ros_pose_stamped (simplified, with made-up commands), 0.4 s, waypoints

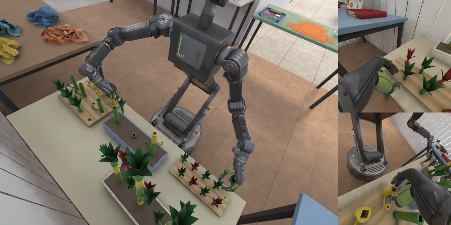R 427 -284 71, 0 1 -100, -50 87 1, 33, tips 15 23 125, 24 71 125, 6 71 126, -10 40 66, -21 39 60. L 385 516 33, 55 -31 -77, -51 -86 -1, 28, tips 15 -25 125, 24 -68 125, 6 -68 125, -10 -41 66, -21 -39 60. Base. Camera 801 367 872, -53 -31 -79, -64 76 13
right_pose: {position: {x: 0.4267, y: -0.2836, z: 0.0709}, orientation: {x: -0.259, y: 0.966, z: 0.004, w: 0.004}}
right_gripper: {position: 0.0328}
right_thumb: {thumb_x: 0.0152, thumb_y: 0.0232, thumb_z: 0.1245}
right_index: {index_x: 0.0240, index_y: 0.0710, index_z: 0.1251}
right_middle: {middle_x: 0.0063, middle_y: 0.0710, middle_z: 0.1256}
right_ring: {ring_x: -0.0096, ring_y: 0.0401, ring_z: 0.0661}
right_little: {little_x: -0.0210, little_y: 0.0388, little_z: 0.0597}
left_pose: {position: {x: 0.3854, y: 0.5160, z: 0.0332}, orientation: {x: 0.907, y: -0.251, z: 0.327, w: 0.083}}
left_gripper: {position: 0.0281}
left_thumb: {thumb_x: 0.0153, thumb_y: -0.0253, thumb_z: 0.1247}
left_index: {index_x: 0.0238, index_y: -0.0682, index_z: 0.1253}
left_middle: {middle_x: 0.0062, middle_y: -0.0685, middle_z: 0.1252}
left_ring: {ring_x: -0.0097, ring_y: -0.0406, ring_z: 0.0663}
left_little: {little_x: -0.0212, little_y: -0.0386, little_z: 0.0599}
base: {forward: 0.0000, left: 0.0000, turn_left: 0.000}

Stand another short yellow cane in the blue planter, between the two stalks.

right_pose: {position: {x: 0.4259, y: -0.2834, z: 0.0609}, orientation: {x: -0.259, y: 0.966, z: 0.004, w: 0.004}}
right_gripper: {position: 0.0188}
right_thumb: {thumb_x: 0.0153, thumb_y: 0.0306, thumb_z: 0.1245}
right_index: {index_x: 0.0240, index_y: 0.0646, index_z: 0.1251}
right_middle: {middle_x: 0.0063, middle_y: 0.0615, middle_z: 0.1256}
right_ring: {ring_x: -0.0097, ring_y: 0.0402, ring_z: 0.0661}
right_little: {little_x: -0.0212, little_y: 0.0392, little_z: 0.0594}
left_pose: {position: {x: 0.3854, y: 0.5162, z: 0.0331}, orientation: {x: 0.907, y: -0.251, z: 0.327, w: 0.084}}
left_gripper: {position: 0.0285}
left_thumb: {thumb_x: 0.0154, thumb_y: -0.0254, thumb_z: 0.1248}
left_index: {index_x: 0.0238, index_y: -0.0681, index_z: 0.1252}
left_ring: {ring_x: -0.0098, ring_y: -0.0407, ring_z: 0.0664}
left_little: {little_x: -0.0210, little_y: -0.0386, little_z: 0.0600}
base: {forward: 0.0001, left: -0.0001, turn_left: 0.000}
